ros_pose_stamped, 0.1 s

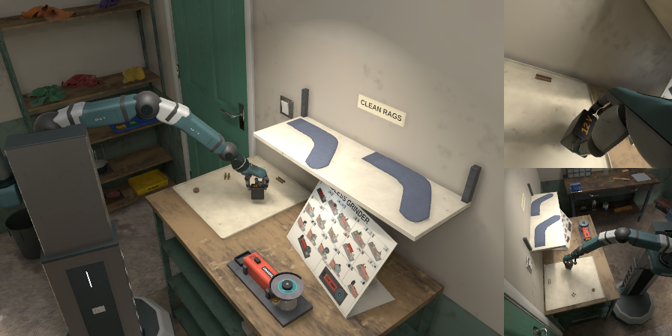R -45 -725 93, 13 -5 -99, -34 -94 0, 32, tips 15 14 124, 15 79 125, 6 44 65. Base. Camera -1446 -216 1139, 80 -28 -54, -34 -94 -2
pose: {position: {x: -0.0448, y: -0.7252, z: 0.0935}, orientation: {x: 0.982, y: -0.174, z: 0.067, w: 0.013}}
gripper: {position: 0.0321}
thumb: {thumb_x: 0.0151, thumb_y: 0.0143, thumb_z: 0.1244}
index: {index_x: 0.0151, index_y: 0.0792, index_z: 0.1255}
middle: {middle_x: 0.0061, middle_y: 0.0437, middle_z: 0.0652}
base: {forward: 0.0000, left: 0.0000, turn_left: 0.000}

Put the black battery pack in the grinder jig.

pose: {position: {x: -0.0164, y: -0.6817, z: 0.0978}, orientation: {x: 0.985, y: -0.157, z: 0.066, w: 0.010}}
gripper: {position: 0.0171}
thumb: {thumb_x: 0.0160, thumb_y: 0.0358, thumb_z: 0.1204}
index: {index_x: 0.0172, index_y: 0.0573, index_z: 0.1215}
middle: {middle_x: 0.0061, middle_y: 0.0437, middle_z: 0.0642}
